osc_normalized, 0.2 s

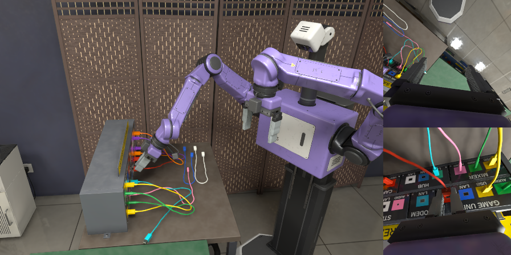R 646 -318 148, 53 -31 -79, 50 87 0, 20. L 417 76 409, 0 0 -100, 0 100 0, 94. Camera 1051 575 821, -53 -71 -46, -81 59 1

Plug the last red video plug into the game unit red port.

[0.029, -0.018, -0.001, 0.000, 0.000, 0.000, 1.00, 0.000, 0.000, 0.000, 0.000, 0.000, 0.000, -1.00]
